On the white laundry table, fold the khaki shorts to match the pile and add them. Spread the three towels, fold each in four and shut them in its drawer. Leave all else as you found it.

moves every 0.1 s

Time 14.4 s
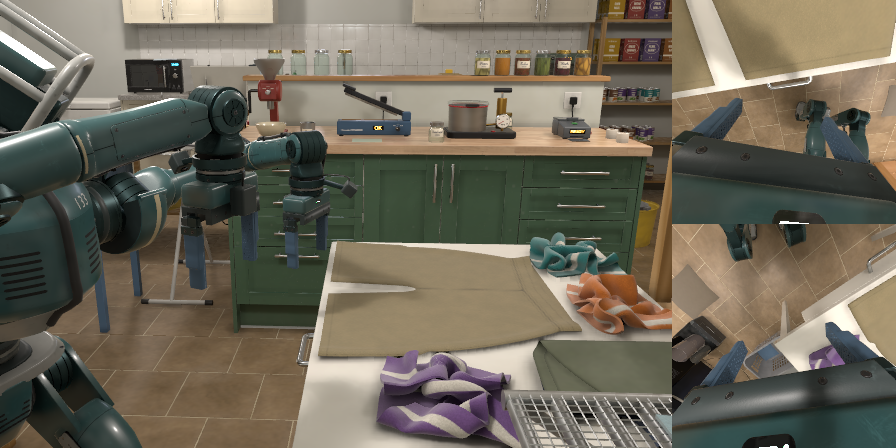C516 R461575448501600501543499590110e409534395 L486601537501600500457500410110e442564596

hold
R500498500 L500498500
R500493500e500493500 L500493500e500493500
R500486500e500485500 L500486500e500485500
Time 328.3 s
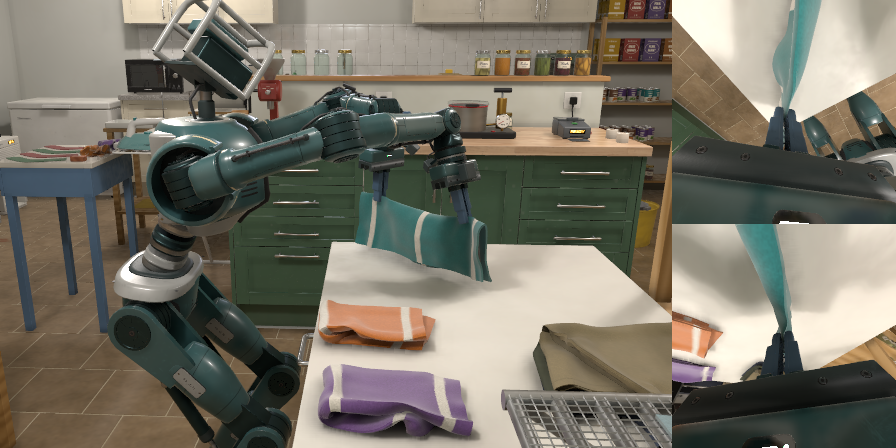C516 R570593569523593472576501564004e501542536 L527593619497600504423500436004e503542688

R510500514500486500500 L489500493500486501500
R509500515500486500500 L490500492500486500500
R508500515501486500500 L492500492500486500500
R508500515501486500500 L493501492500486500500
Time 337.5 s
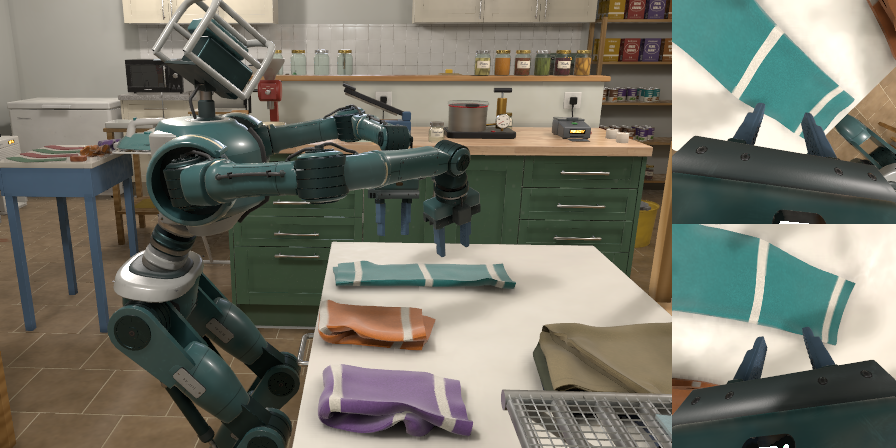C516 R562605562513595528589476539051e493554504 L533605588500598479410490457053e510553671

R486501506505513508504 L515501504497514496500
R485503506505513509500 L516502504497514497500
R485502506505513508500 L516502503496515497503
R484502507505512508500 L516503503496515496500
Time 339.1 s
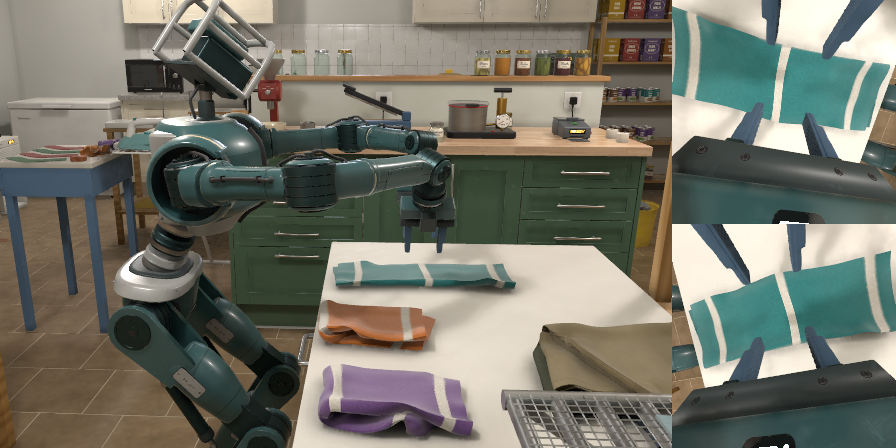C516 R547608568502591541600500495058e489556498 L549608591498595469400500505056e511561672

hold
hold
hold
R502511501500499500500 L502512500500499500500
R505522503500497500500 L503523500500498500500e500509501
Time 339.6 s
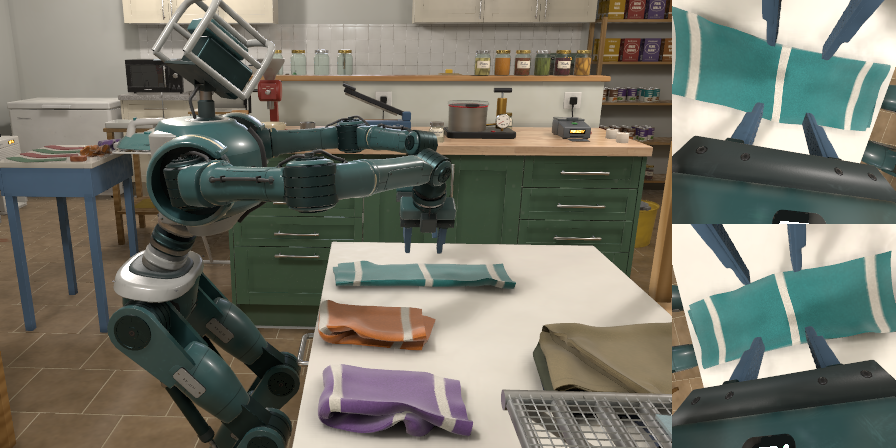C516 R548609569502591541600500495058e489557498 L549609591499595469400500504056e511561672

R507527504500497500500 L504528500500497500500e500510501
R506524504500497500500 L503524500500497500500e500509500
R503515502500498500500 L501515500500498500500
hold
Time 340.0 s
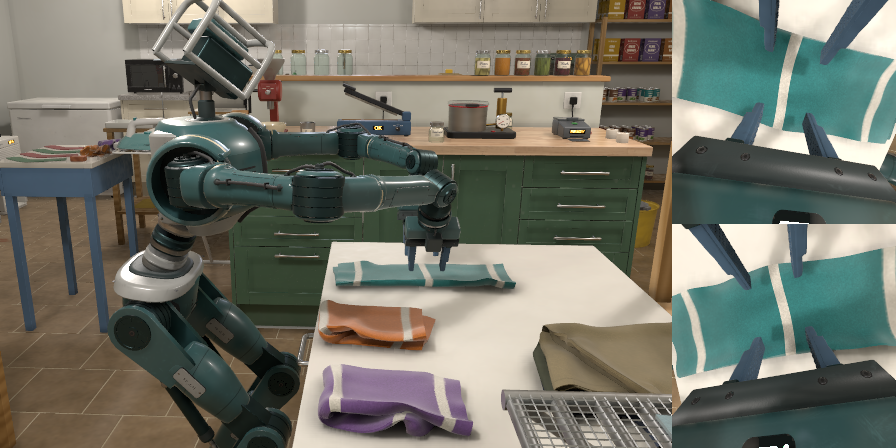C516 R550619570500591541600500500058e492562501 L550619591500595469400500501056e511565672

hold
hold
R500503500 L501503500
R500506500 L500507500
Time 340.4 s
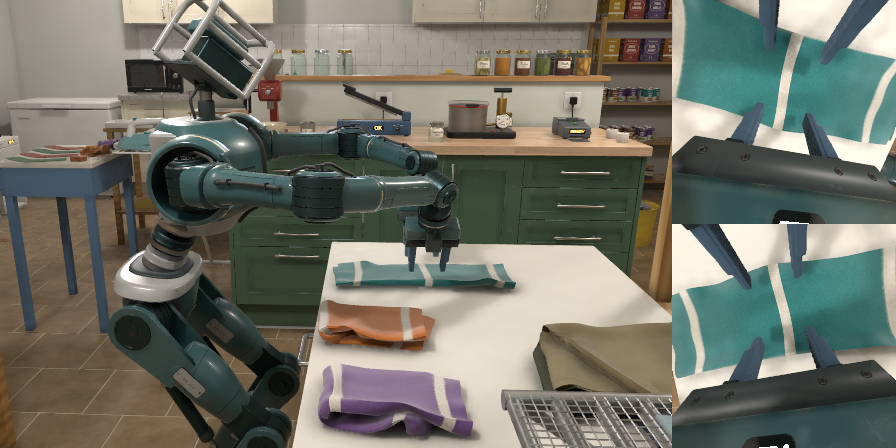C516 R550620570500591541600500500058e492562501 L550620591500595469400500500056e511565672

R500508500 L500508500
R500508500 L500508500
R500508500 L500508500
R500508500 L500508500
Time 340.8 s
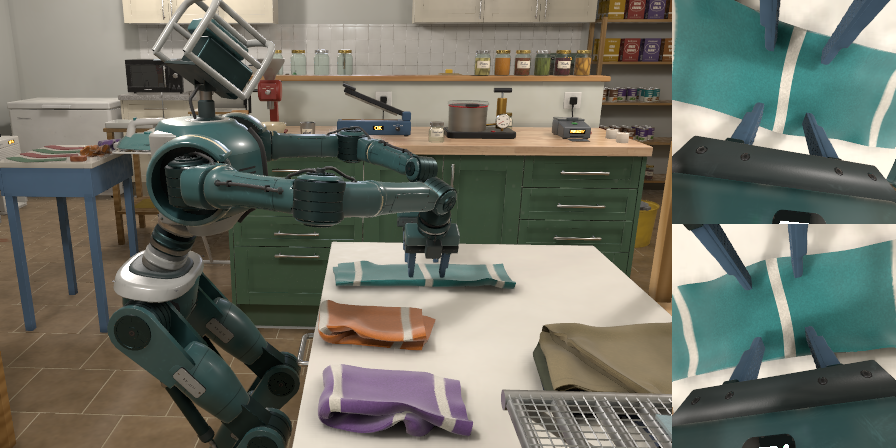C516 R550623570500591541600500500058e492563501 L550623591500595469400500500056e511568672

R500508500 L500507500
R500507500500500500497 L500507500
R500505500500500500496 L500505500
hold
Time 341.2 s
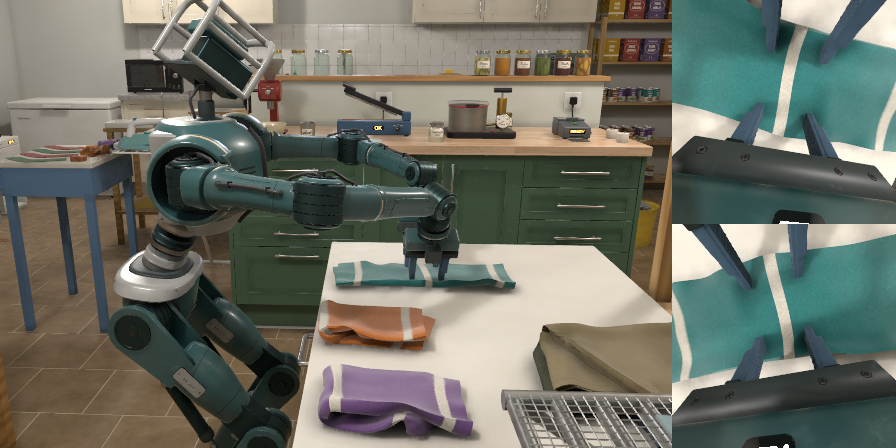C516 R550625570500591541600500500054e492565502 L550626591500595469400500500055e511569672

R500502500500500500503
hold
hold
hold
hold
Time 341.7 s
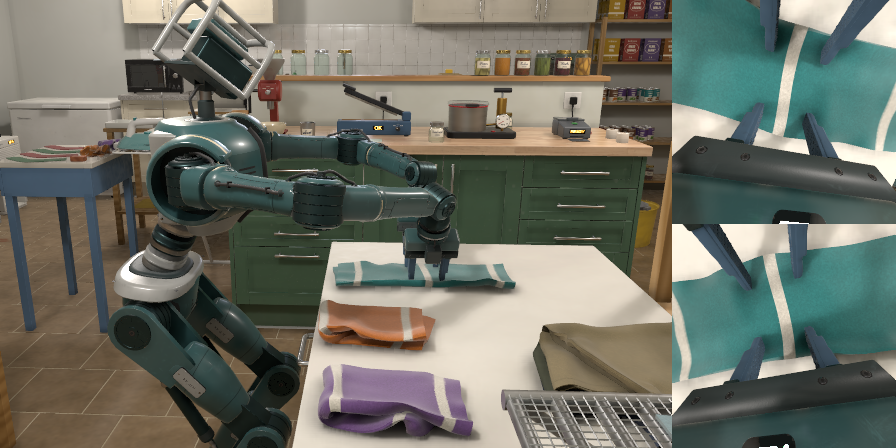C516 R550625570501591541600500500057e492565502 L550626591500595469400500500056e511569672

R500502499500500501493 L500501500500500500495
hold
hold
hold
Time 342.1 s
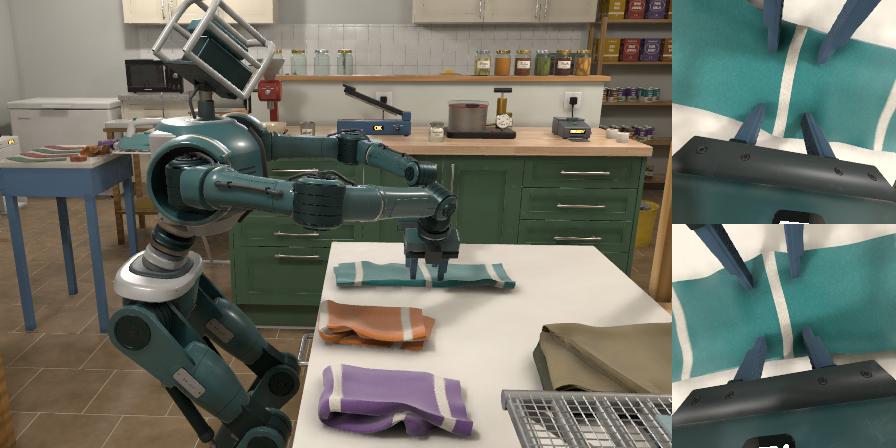C516 R550625570500591541600500500050e492565502 L550626591500595468400501500051e511569672

R499502500499500500494 L500502501501500500493
hold
R500502500
L500501500500500501500
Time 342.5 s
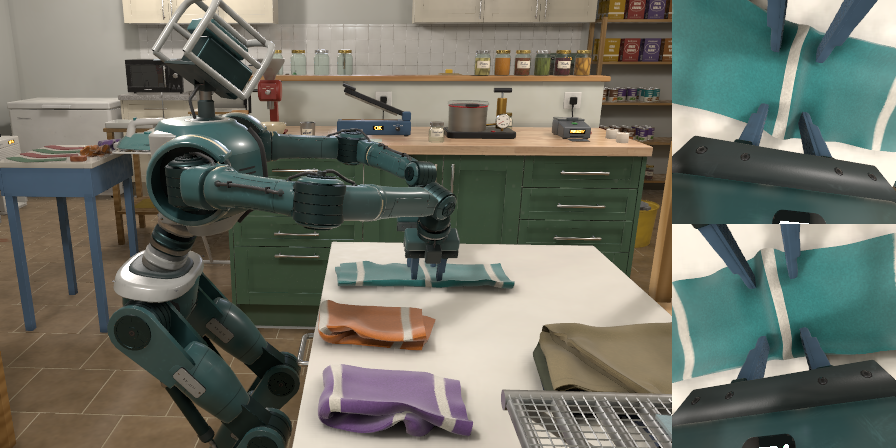C516 R550625570500591540600500500044e492565502 L550626591501595469400501500044e511569672

R500502500500500501493 L500501500500500501494
hold
R499503500500500500500
hold
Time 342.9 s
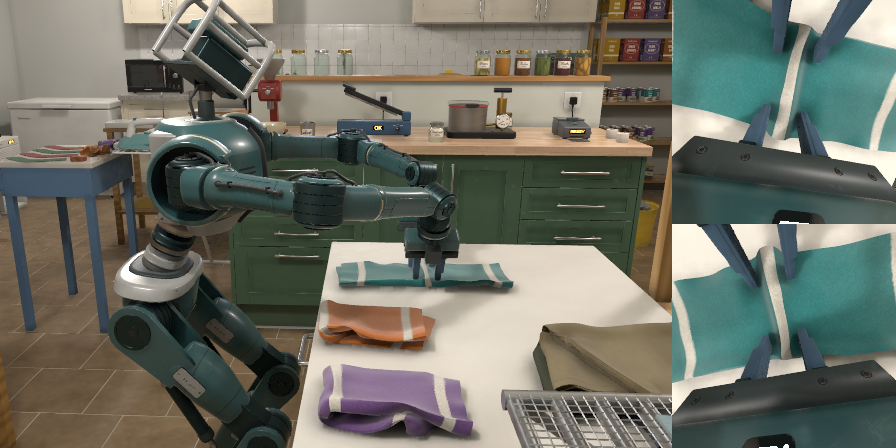C516 R550625570501591541600500500038e492565502 L550626591500595469400500500038e511569672

R499502500500500500493 L500502500500500500493
hold
hold
R500503500500500501500
R500503500500500501494 L500501501500500500494
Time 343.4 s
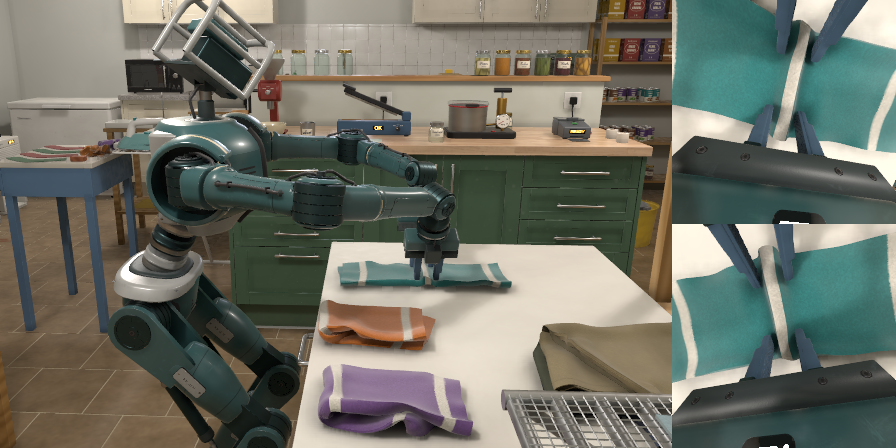C516 R550625570501591541600500500031e492565502 L550626591500595469400501500031e511569672

hold
L500502500
hold
R499503499500500501493 L500502500501500501493
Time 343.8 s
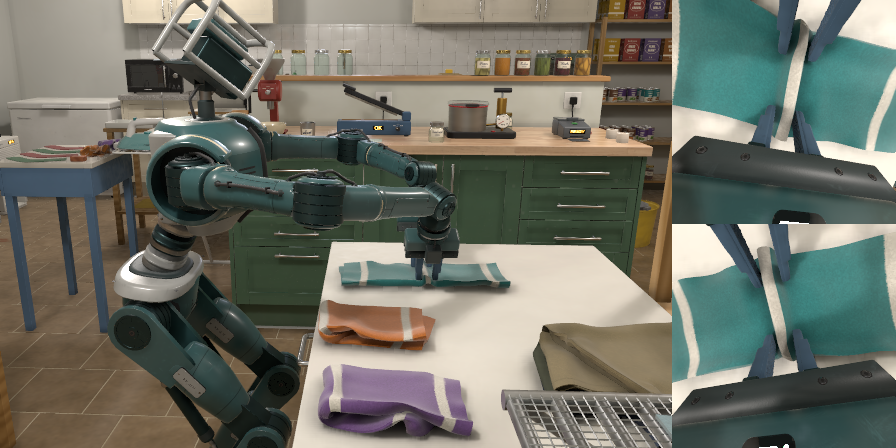C516 R550625570500591541600500500021e492565502 L550626591501595469400501500021e511569672

hold
hold
R500503500 L500501501500500500500
R500503500499500500493 L500501500500500500493
L500502500
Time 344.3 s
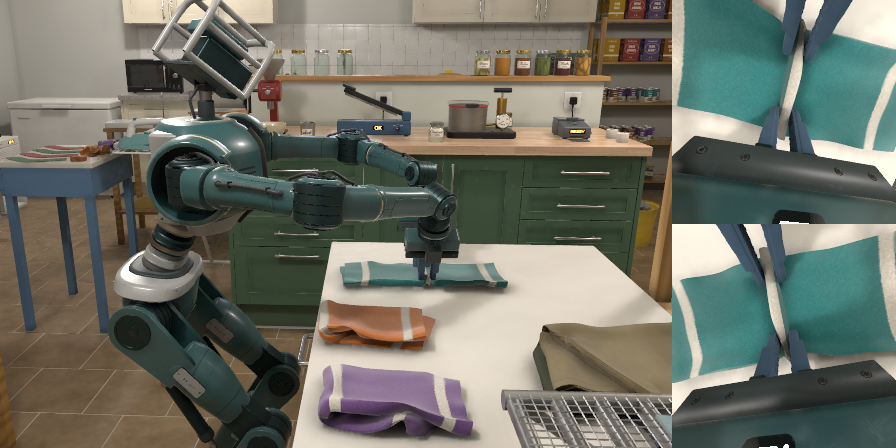C516 R550625570501591541600500500013e492565502 L550626591500595469400500500014e511569672

hold
hold
R499503499500500501495 L500501500500500500494
hold
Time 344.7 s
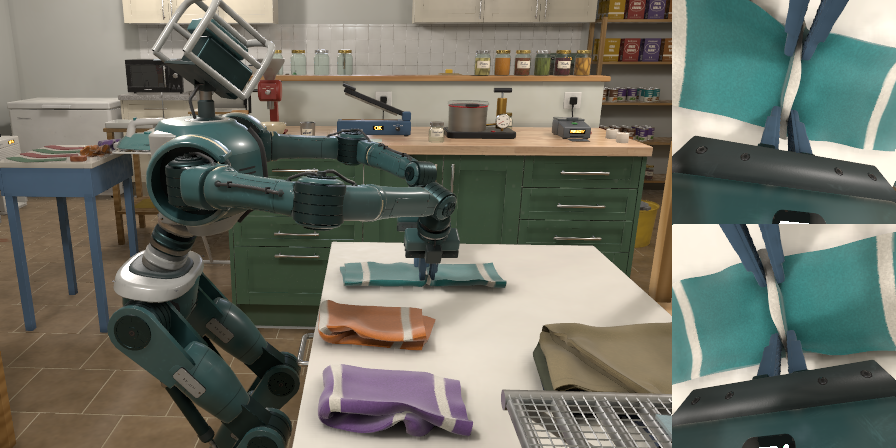C516 R550625570501591541600500500010e492565502 L550626591501595469400501500012e511569672

hold
hold
R499503499500500501495 L500502501500500501494
R499503499500500501495
hold
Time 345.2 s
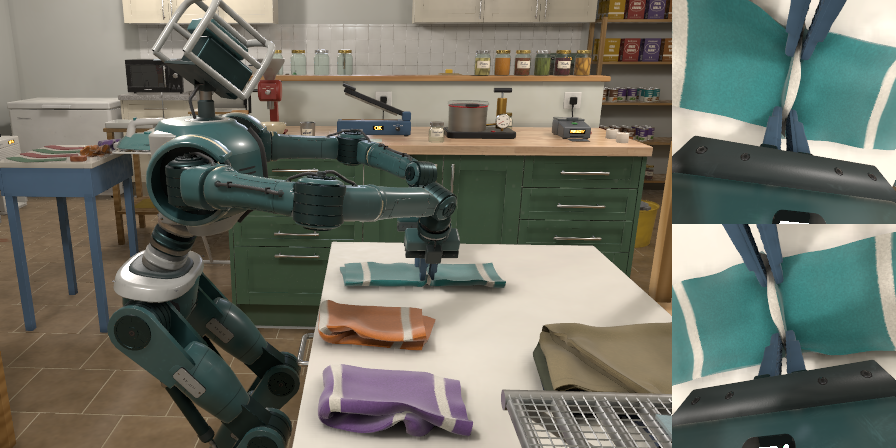C516 R550625570500591541600500499008e492565502 L550626591500595469400500501008e511569672

R499503499499500500500
hold
hold
R499496499 L500494501
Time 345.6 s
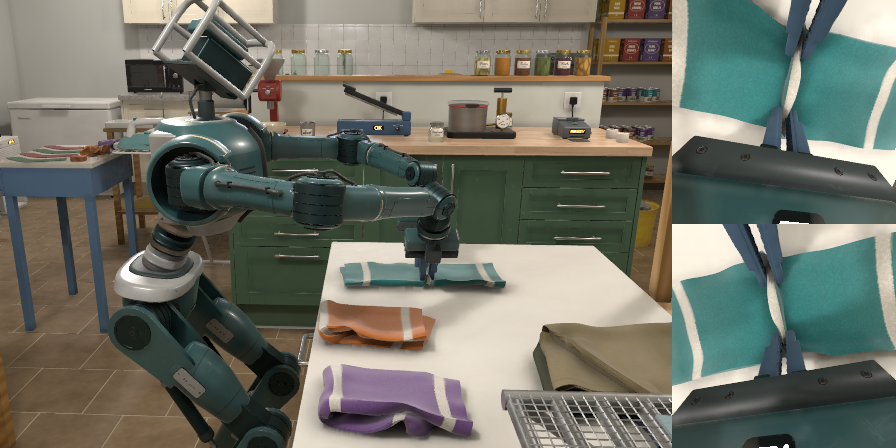C516 R550625570501591541600499499008e492565502 L550626591500595469400500501008e511569672

R499488499 L500486501
R500483500e499488500 L500481500
R500481500e501491501 L500481500e500488500
R500481500e500492500 L500481500
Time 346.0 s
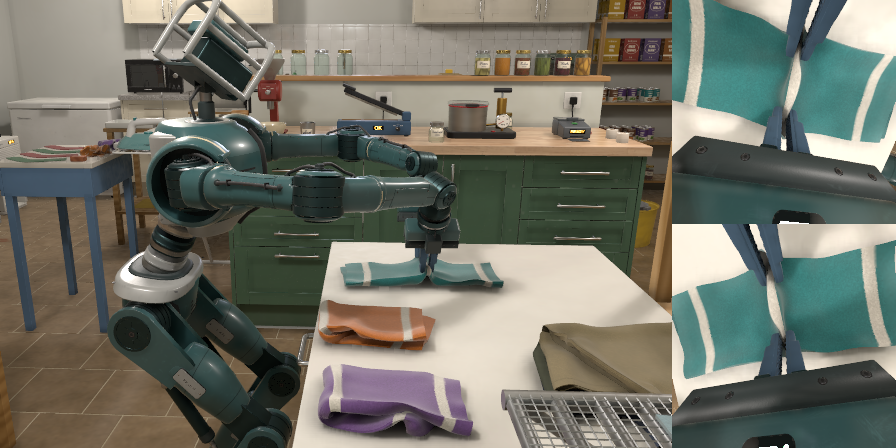C516 R550620570500591541600500499007e492561501 L550620591500595469400500501008e511566672

R500481499e499488500 L500480500
R500480499 L500480501
R501479500 L501478500500499499500
R501478499500500499500 L501478500
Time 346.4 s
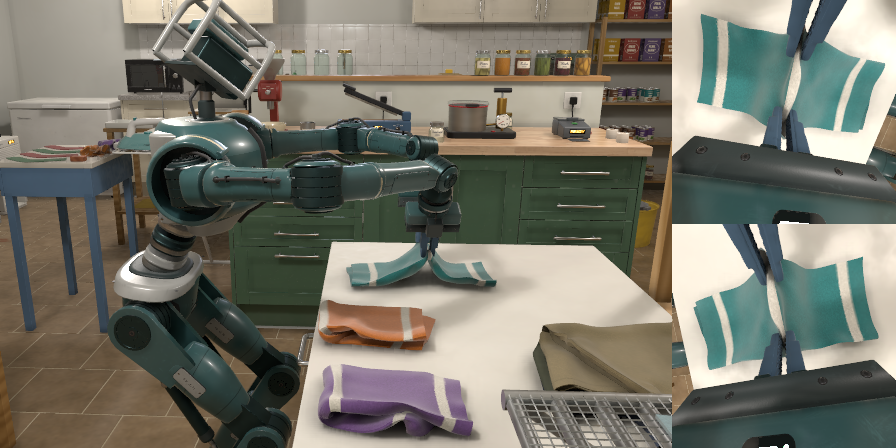C516 R550610570500591541600500499007e491557501 L550610591500595469400501500008e511561672

R501477499 L501477500500500499500
R500476499500500499500 L501477500
R501476500 L501477500501500499500e498484498
R501477499500500499500 L501477500501500499500
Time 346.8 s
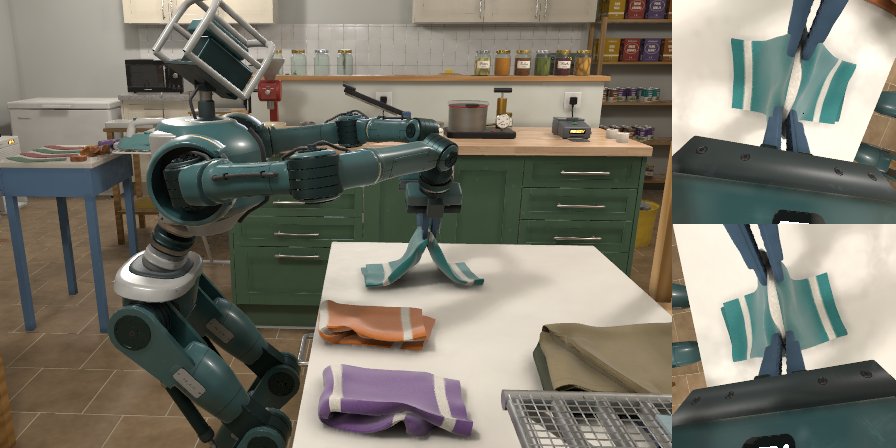C516 R550601570502591541600498499007e491553501 L551601591501595469400502500008e510556671

R501477499 L501477500500500499500
R501478499500500499500 L501478499500500499500
R502479499499500498500 L502479499500500498500
R503481498499500497500 L503480499500500497500
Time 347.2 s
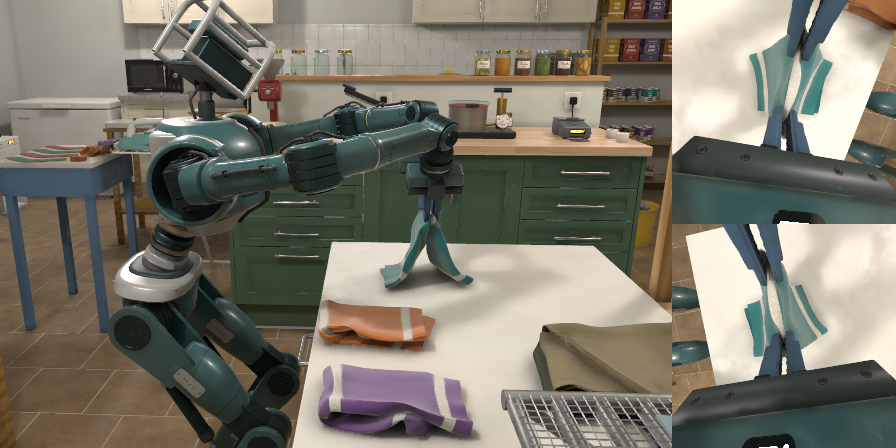C516 R551590570504591541600496499007e490549502 L551589590504595469400504500008e510551670

R504482498500500496500 L505482499500500496500
R507482497500500495500 L507483497500501495500
R509483496500501494500 L509483496500501494500
R509484496500501494500 L510484496500501494500
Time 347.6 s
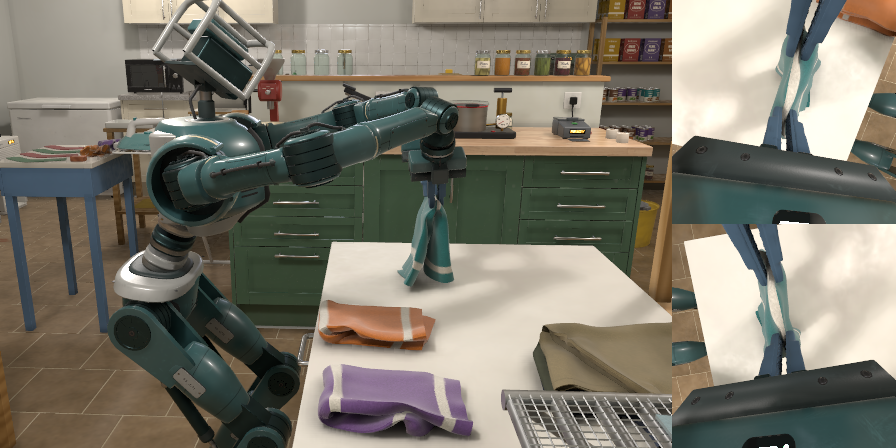C516 R553583569509591541600491499007e489546502 L553583589509595469400510501008e509547668

R509486496500501495500 L510485496500500495500
R506491497500500497500 L506491498500500497500
hold
hold
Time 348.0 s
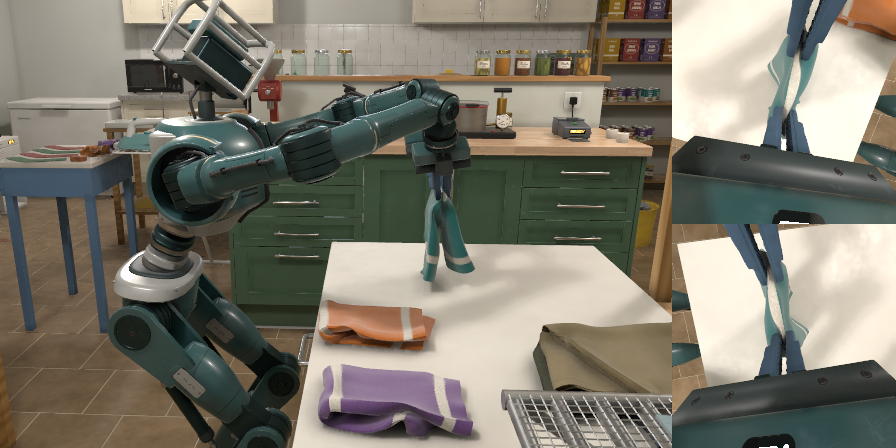C516 R556578567514590541599485498007e489544502 L556578588514594468401515502008e509545666

hold
L500500500
R501500500 L501500501 B500499500
R502500501 L502500502 B499498500
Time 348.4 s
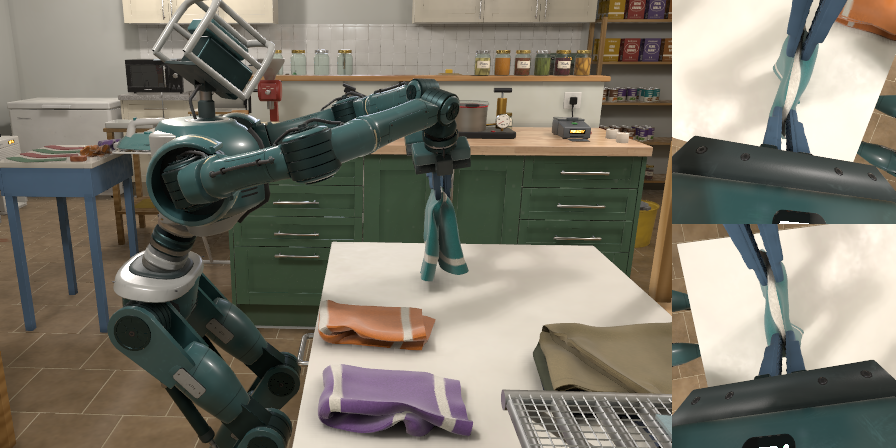C516 R556578567515590541599485498007e489544502 L557578588514594468401515502008e509545666

R503500503 L503500503 B497497500
R504500505 L505500505 B496495500
R505500507 L506499507e499497503 B495493500
R507500507 L507500507 B494492500
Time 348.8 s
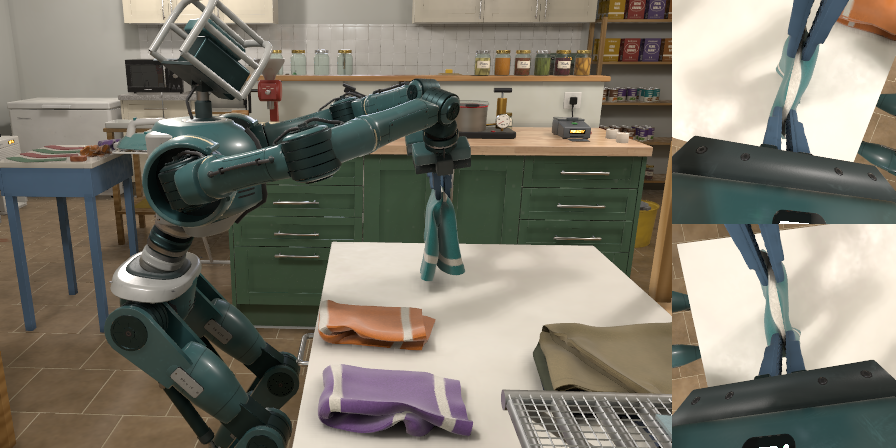C516 R556578567514590541599485498007e489544503 L557578588514594468401515502008e507545664

R508500508 L508500509 B492492500
R509500509 L509499510 B491491500
R509500511 L509499511 B491489500
R510500510 L510500511 B491488500
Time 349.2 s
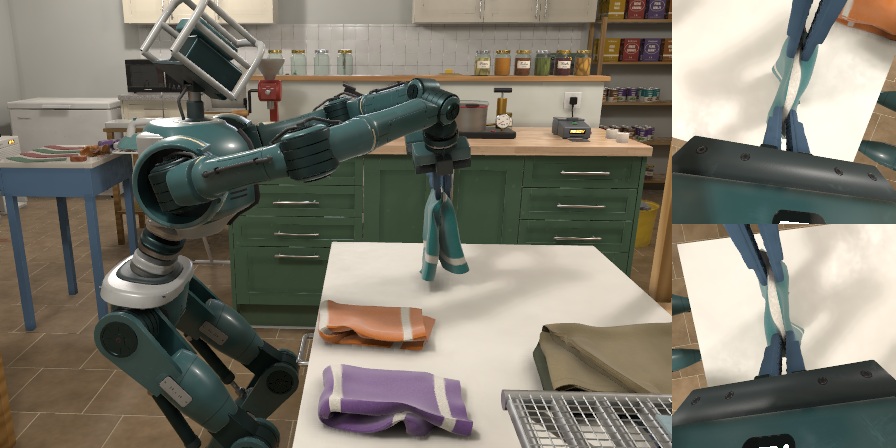C516 R556578568514590541599485498007e488544504 L557577588514594468401515502008e503545662

R510500511 L511500511 B490488499
R510500511 L511500512 B490489499
R510499511 L510500512 B490489500
R511500511 L510500511 B491488500
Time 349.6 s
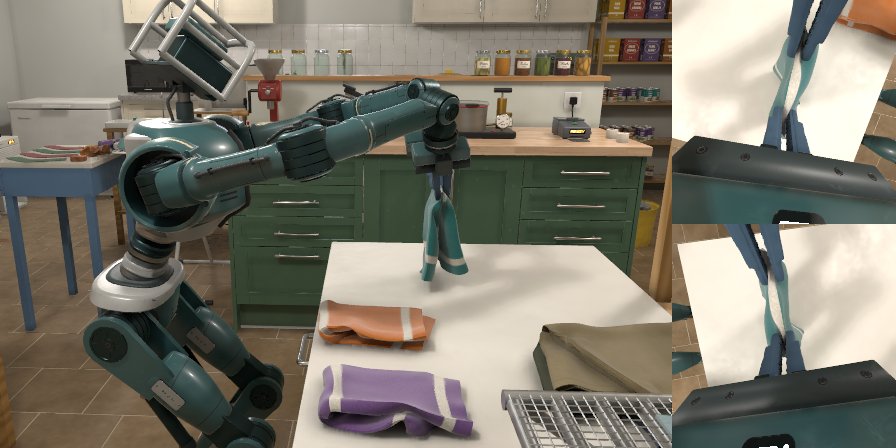C516 R556578567514590541599485498007e487544506 L557577588514594468401515502008e499546657

R510500510 L510500511 B491489500
R509500509 L509500510 B491490500
R508500509 L508499509 B492491500
R507500508 L508499508 B493492500
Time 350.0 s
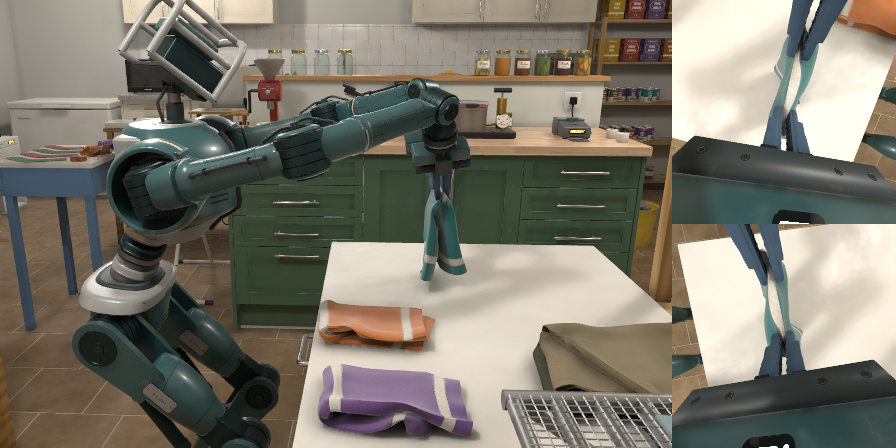C516 R556578567514590541599485498007e485544508 L556577588514594468401515502008e495547653

R506500506 L507500506 B494493500
R505500505 L505500505 B496494500
R504499503 L503499504 B497496500
R503500502 L502500502 B498498500
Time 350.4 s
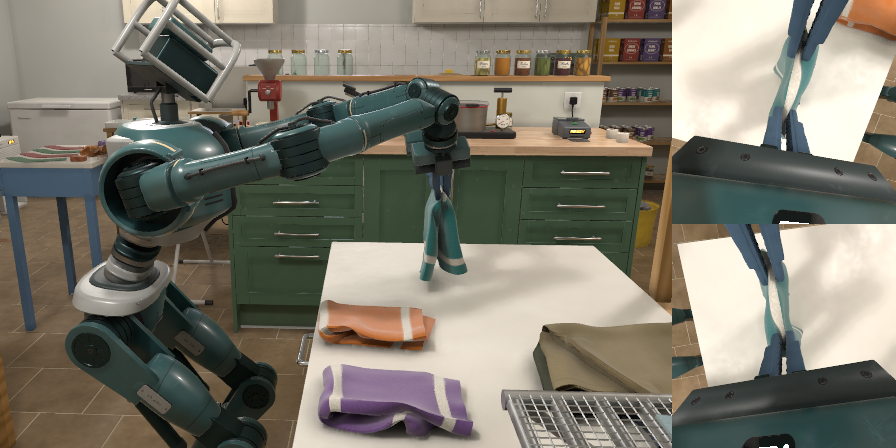C516 R556578567514590541599485498007e484545510 L557578588514594468401515502008e493547650

L501500502
hold
hold
hold
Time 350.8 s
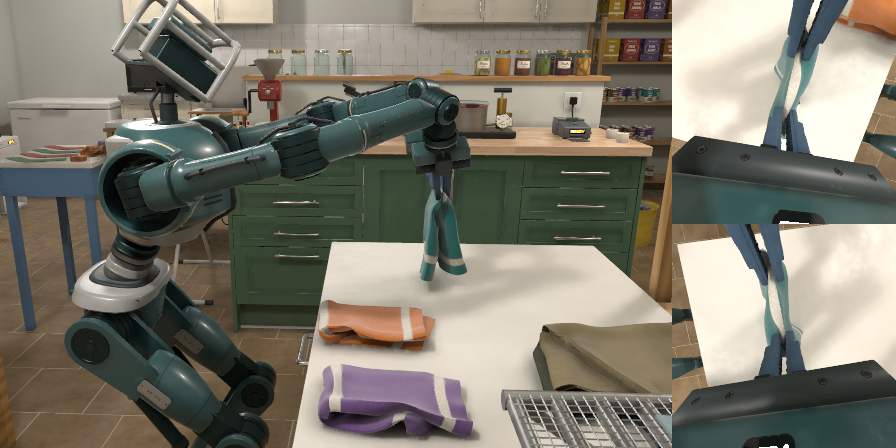C516 R556578567514590541599485498007e484545510 L557578588514594468401515502008e492547650

R500500500
hold
hold
hold
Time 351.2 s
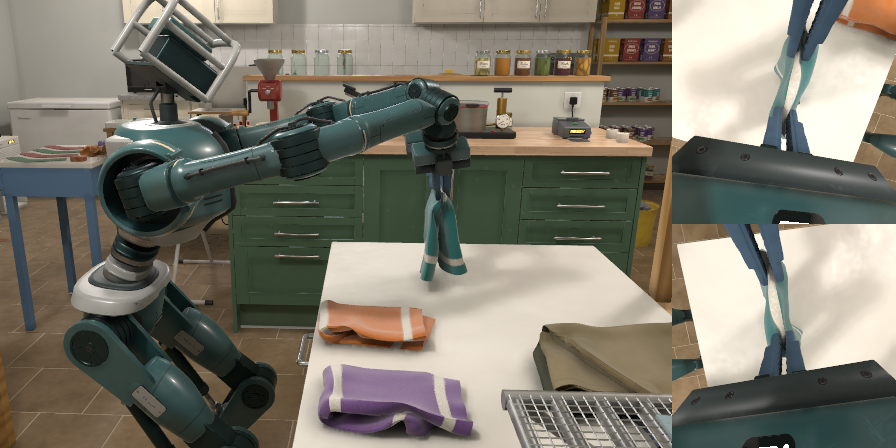C516 R556578567514590541599485498007e484545510 L557578588514594468401515502008e492547650

hold
R501505499500500498500 L501505500500500498500
R502509498500500496500 L502510500500500496500
R499509499500500496500 L499510500500500496500
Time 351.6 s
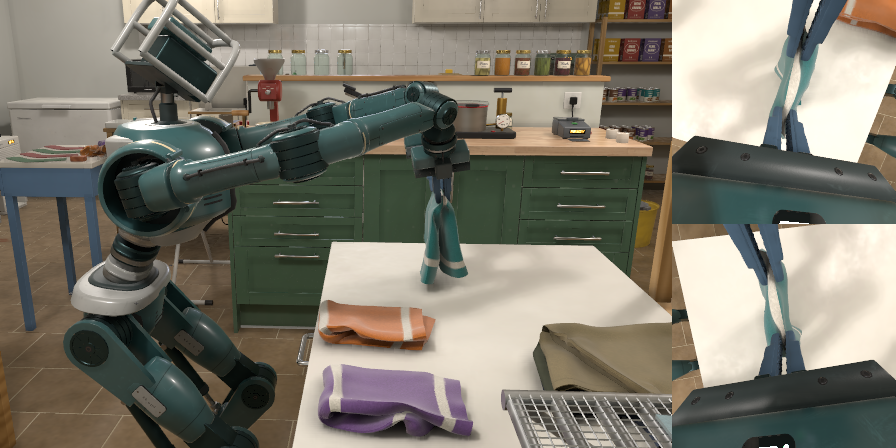C516 R557580567517590541598482498007e484546508 L557580588516593468402518502008e492548652

R495507500 L495508501
R491506500 L491506501
R488505500499500499500 L488505501
R486505500 L486505501501500499500
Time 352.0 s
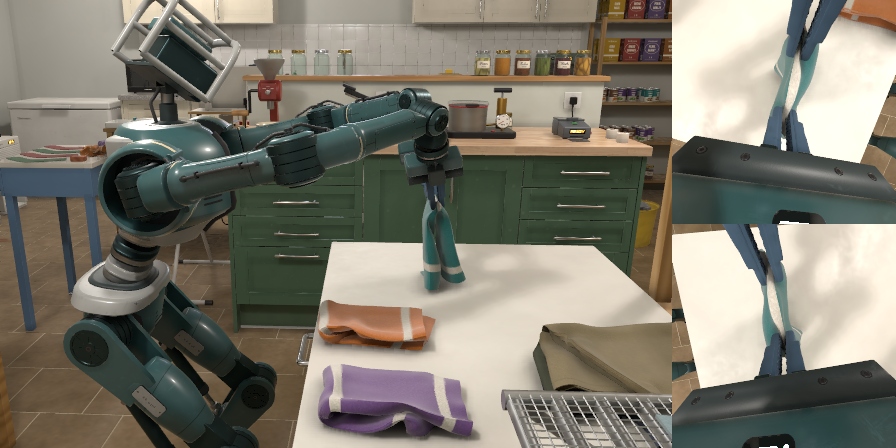C516 R554583567519589541598480498007e482546503 L554582588518593468402520502008e492550657

R485505500500500499500 L485505502
R486505500 L485506502500500499500
R486506500500500498500 L486506501500500498500
R486506500 L486506501500500498500
